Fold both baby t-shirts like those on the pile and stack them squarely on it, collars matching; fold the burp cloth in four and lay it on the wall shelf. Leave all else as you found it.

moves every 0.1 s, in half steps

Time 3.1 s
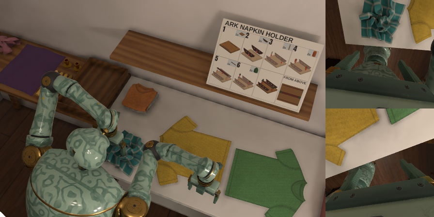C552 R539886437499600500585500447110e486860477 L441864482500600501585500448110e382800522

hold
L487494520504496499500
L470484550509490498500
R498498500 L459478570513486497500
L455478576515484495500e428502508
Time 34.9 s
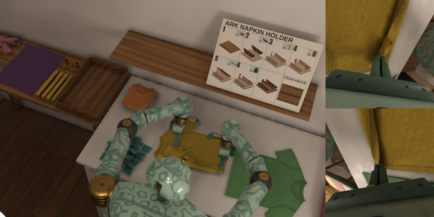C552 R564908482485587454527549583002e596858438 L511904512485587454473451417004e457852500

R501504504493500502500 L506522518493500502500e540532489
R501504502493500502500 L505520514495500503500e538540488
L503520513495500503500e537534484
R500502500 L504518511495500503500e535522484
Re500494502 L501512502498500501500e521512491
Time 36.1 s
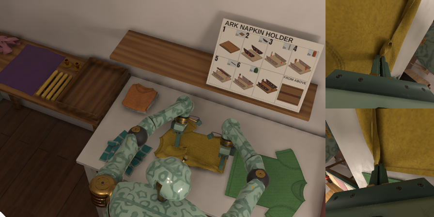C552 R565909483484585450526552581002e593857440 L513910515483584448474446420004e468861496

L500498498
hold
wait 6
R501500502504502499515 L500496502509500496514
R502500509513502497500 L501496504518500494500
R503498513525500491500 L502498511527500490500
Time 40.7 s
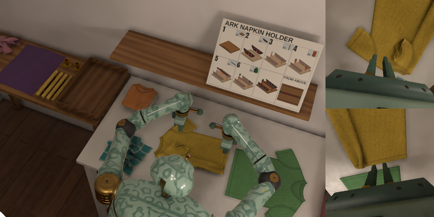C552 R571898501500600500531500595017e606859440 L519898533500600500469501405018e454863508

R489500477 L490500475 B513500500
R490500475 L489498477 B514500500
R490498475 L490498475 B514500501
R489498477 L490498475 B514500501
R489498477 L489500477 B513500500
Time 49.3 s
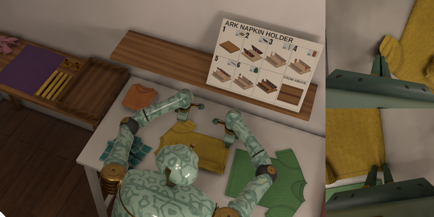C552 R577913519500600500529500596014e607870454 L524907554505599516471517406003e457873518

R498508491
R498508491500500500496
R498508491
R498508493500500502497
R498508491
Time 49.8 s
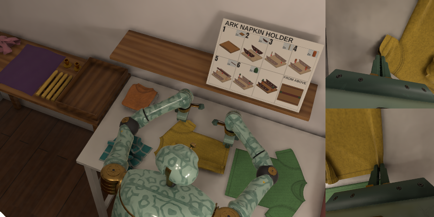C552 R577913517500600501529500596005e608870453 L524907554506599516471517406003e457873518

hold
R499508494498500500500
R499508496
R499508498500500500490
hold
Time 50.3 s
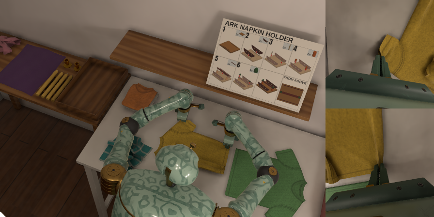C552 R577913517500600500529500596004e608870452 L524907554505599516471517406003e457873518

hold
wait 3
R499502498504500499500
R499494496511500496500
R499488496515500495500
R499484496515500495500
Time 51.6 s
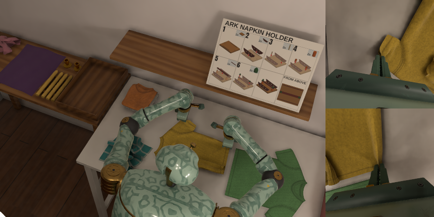C552 R576909516505599516529483594004e613871448 L524907554505599516471517406003e457873518

hold
hold
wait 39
L499496498502500500500
R499498498504500499500 L498490491504500499500
R499496498507500498500 L495482486507500498500
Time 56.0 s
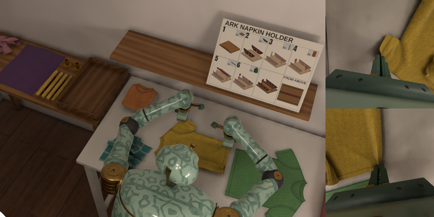C552 R577909516505598517529482594004e613871448 L524906554506598517471518406003e456873519

R499496496507500498500 L494476482507500498500
R499496496509500498500 L493474478506500499500
R497496495509500496500 L492474473509500498500
R497496495511500496500 L490472471511500496500
R498496493511502496500 L489472467511500496500
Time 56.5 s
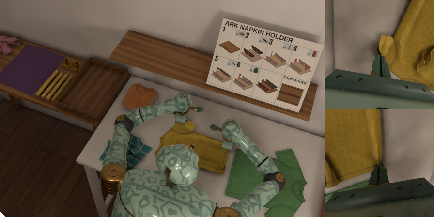C552 R576908515508596525528473592004e615872445 L522900548508596526471527408003e450870520

R498496491514502495500 L489474460511500496500
R496496491515500495500 L485482451511500496500
R496498491515500495500 L480490444511498498500
R496498489518500494500 L478494435511498498500
R495500486520500494500 L478496429509500498500
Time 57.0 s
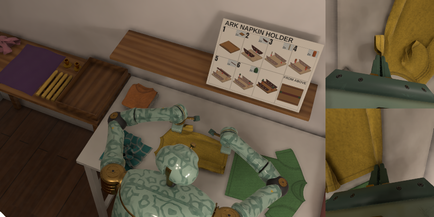C552 R575908513512591539527459587004e618875441 L518895534511592537473539412003e443865520

R495498486518498494500 L476496427507500498500e484480500
R495498486518500494500 L476498428506500499500e489480502
R497500487515500495500 L478502437506500499500
R496502489514500495500 L482508444504500501500
R496502489511500496500 L485516451502500500500
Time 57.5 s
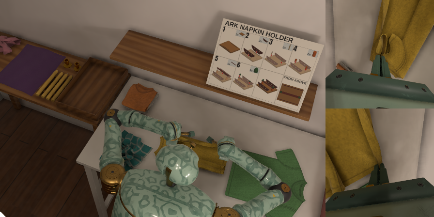C552 R574908510516583553525445580004e620878436 L512896516513589543474545415003e440860520

R496502491509500496500 L488522456
R498504493509500496500 L488526462502500500500
R499504494509500498500e500518490 L491528469
R499502494506500499500 L492528473
R499504494505500497500 L493526478500500498500
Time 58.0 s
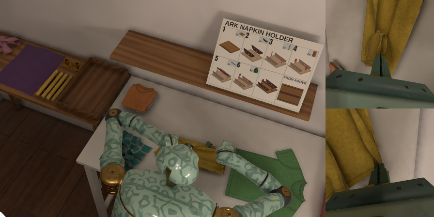C552 R574909508518579559524438575004e621882434 L509903507513589545474547415003e441861521

R497502495505500497500 L492522482e505518497
R497502495504500499500 L495518485e504516499
L496510489e504508499
hold
hold
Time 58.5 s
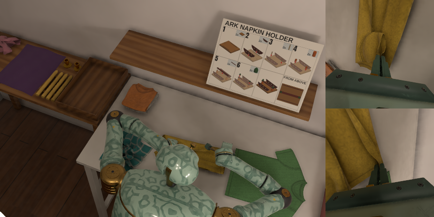C552 R574910507519577561523436573004e621883433 L508907503514588545474547416003e442864520

L500498500502500500500
hold
hold
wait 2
L500500500
L500502502
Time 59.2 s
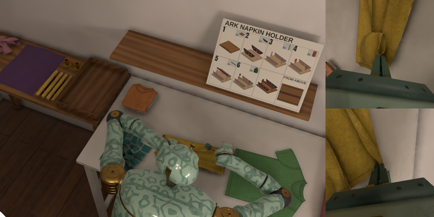C552 R574909507519577561523436573004e621883433 L508907504514588545474547416003e442863520

hold
hold
hold
R497500495491500504514 L498500493491500502515
R494502492480500506507 L496500489483500504510
R494502492476500507500 L496500489483500504500
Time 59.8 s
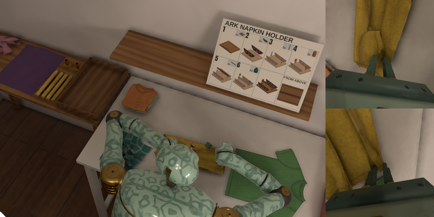C552 R573910506517581556524442578018e621881434 L508907503512591540473541413014e441864520

R496500491476500507496 L496500491485500505500
R498498489478500507500 L496500489485500505503
R496498489478500507500 L498498489485500505500
R494502482473500508500 L496500489480500506500
R492506473467500511500 L495502486478500507500
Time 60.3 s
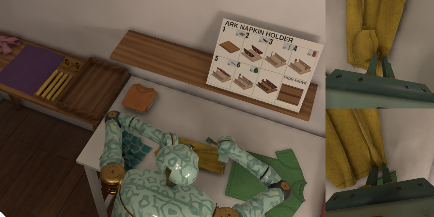C552 R572910504512592538527460588014e620875438 L507908501509596527472528408016e440864520

R490506471464500512500 L495504486475500509500
R491506469464500512500 L497504487475500509500e499514498
R491504469465500510500 L497502487476500507500
R491498469467500509500 L495498486478500507500
R492484473480500507500 L495484488486500505500
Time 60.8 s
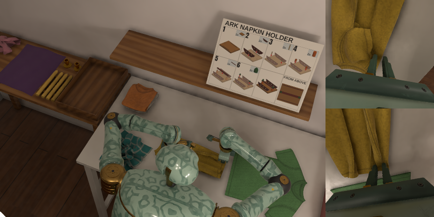C552 R570912496502600506529493595014e618868442 L506909497502600504471504404016e439866520

R493466478 L496464489
R493440478 L496440489
R493426480 L496428489
R495450488 L498450493
R499482496
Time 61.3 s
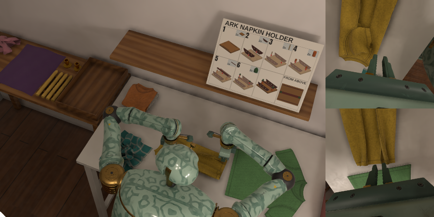C552 R568898490500600501529499596014e620857441 L505895494500600500471501404016e439854520

hold
hold
R493496496500510500504 L499498512500510500504
R487494493500518500500e497494505 L498498526500522500503
R482494490500522500500 L496500532500526500500
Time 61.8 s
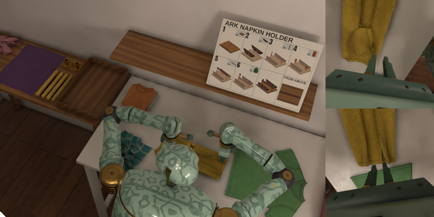C552 R567898489500600500536500593018e619856442 L505895497500600500463500407019e438855520

R480494489500524500500 L498500534500528500500
R476494490500528500500 L497498536500534498500e494526499
R473494492500530500500 L497500538500536498503
R475496494500526500500 L496500534502532500500
R477496494500522500505 L497500528502526500500e494498499
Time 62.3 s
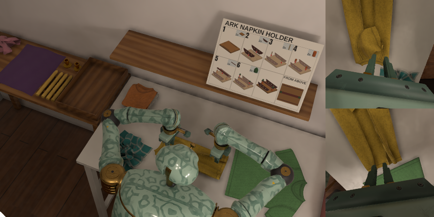C552 R560896487500600500558500582018e617851444 L504895507500600499437499422022e437861520

R479496495500520500500 L498498524502524500500
R478496497500520500500 L498498524502524499503
R476498498500522500500 L498500524500526498500
R474498498500522500500 L498500524500528500500e496500501
R472498497500524500500 L498500524500528500500e496496501
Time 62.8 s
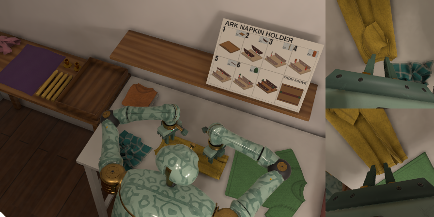C552 R555896487501600500572500570023e614847447 L504895514500600499422500438025e435862520

R472498497500524500500 L498500524502528500503e496500499
R469496501502526500500 L497500522502530500500e498504500
R467496502502526500505 L497500520500532500500e498504500
R467500502500526502500 L499500520500532498500e496500499
R465498502500528502500 L499500520500532498503e496498499
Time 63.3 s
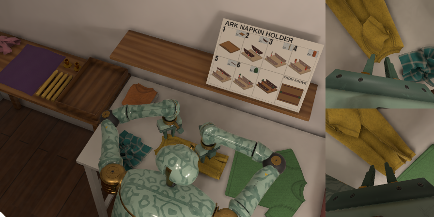C552 R546896487501600500586499550028e608843451 L504896520500600499407499463028e435862520

R460498505504530499500 L498502518501530496500
R455500510507530498500 L496502518499528494500
R452500511506528499500 L496504518499526494500
R452502511506528499500e459490525 L498504518498526493500
R447502514507530498500 L498506516498524493500
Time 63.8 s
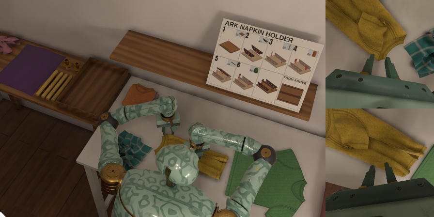C552 R533896490502600504598497522028e598838458 L503897526504600497400504492031e433867519

R440502519507530498505 L498508516498524493505e490512498
R440502521509530498500 L497508514500526492500
R440502521509530498500 L499506512500526492500
R442504521509528498500 L500508510498524493497
R446504520506528499500 L498508508498522493500
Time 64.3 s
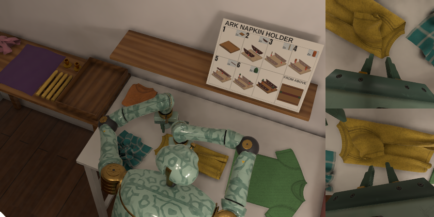C552 R519897495507599508600493495033e580833464 L502899530509599494401510514034e432871519

R448504520506528499500 L498508508498522493500
R448504520509526498500 L498508508499522494500
R455504516507524498500 L499508504499518496500
R464504514506522499504 L500506500499514496500
R468504513506520499500 L502506499499512496504
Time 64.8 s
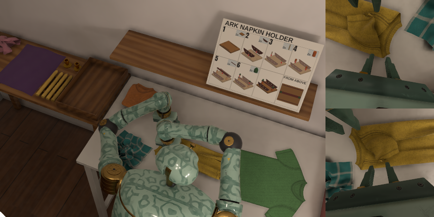C552 R504899501512599512595492468037e564830467 L502902532513599489407516533033e432876518

R467506511504520499497 L500506500500510498500
R464510512502512499500 L498508500500504500497
R464512514502504499500 L500510500
R468514513500500498500 L500508500
R473514510e470524507 L500506498
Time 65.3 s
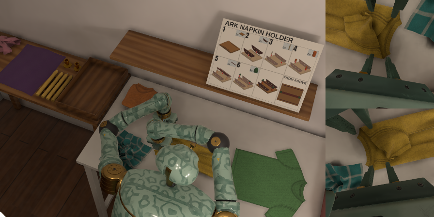C552 R495902504515598512591491459034e551832468 L502904532513598488409517537033e432879517

R480514507500500498500e477530509 L500506498
R485514505500500498500e487540511 L500506498
R487514501e498564518 L500506498
R491512504500500498500e504584517 L500504498
Re502560511 L500502500
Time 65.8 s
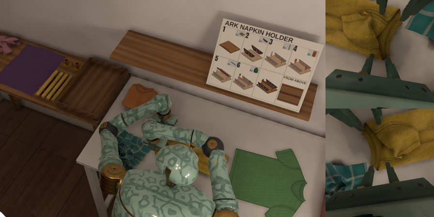C552 R491906506516598512591490459034e549847471 L502906532513598488409517537033e432880517

R500500502
hold
hold
R501512496500500502500 L500512498500502498500
R502524492497500503500 L500522498
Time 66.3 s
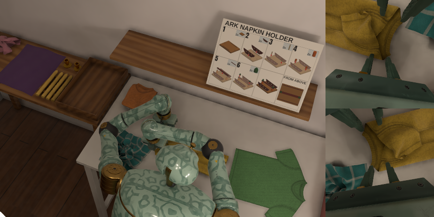C552 R491906506517598512591490459034e549850472 L502907532514598489409517537033e432881516

R502526492497498503500 L500524498
R501520494 L500520498
R501514494500500502500 L502514499
R501512496497500503500 L502510499
R501508496 L500508500
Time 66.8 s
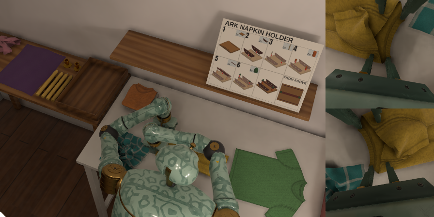C552 R491912505514598510591491460034e551854473 L503912532514598488409517538033e432885515

R501506496
R503506497 L502506499
R503506497500500500494 L504504499500500500495
R505506497 L505504497
R507506498500500500493 L505504497499500498494
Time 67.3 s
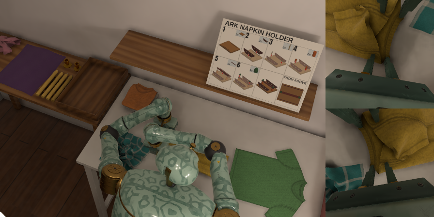C552 R492912504513599510591492460028e552854473 L503913532514598489409517538028e433885515

R507506498 L505504497
R505506497499500498495 L505502497500500500494
R505506497 L505502497
R505506497500500500494 L505502497500500500494
R507506498 L505502497
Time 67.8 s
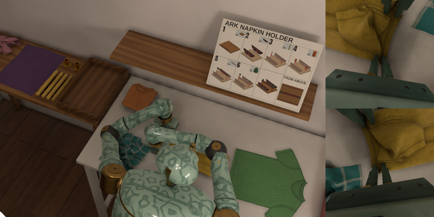C552 R493912504513599510591491460012e553854473 L504913531514598488409517538011e433886515

R505508497500500500495 L505500497500500500497
R505508497 L505500497
L505502497
R504508499
hold
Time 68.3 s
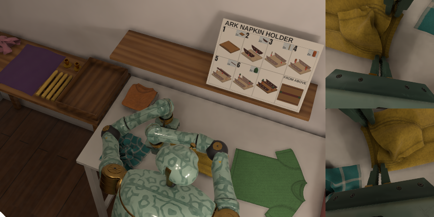C552 R494912504513599510591492460008e554854473 L505913530514598489409517538006e434886515

L502500500500500500495
hold
L500502500
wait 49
R502504499 L500498498
R507492498502500500500 L505486497
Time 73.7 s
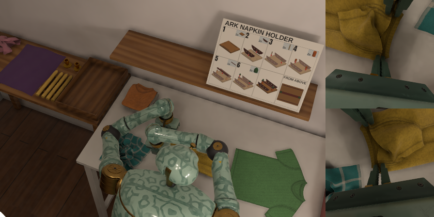C552 R494912503513599509591492460008e555854473 L505913530514598489409517538002e434885515

R512476495 L509470496500500502500
R512464493504500501500 L512462495501500502500
R510460494504500499500 L510460492501500502500
R510462494 L508462494501500502500
R510464494502500500500e513482497 L507464496501500502500e515474508
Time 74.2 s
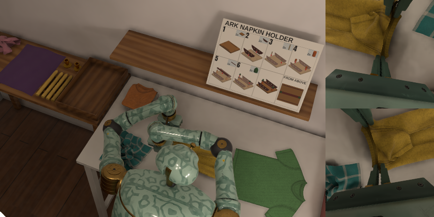C552 R497904502513598513591493460007e558847472 L508904529512599489409515538002e437877518

R505478497502500500500 L507478498
R502492499 L502492499
hold
hold
hold
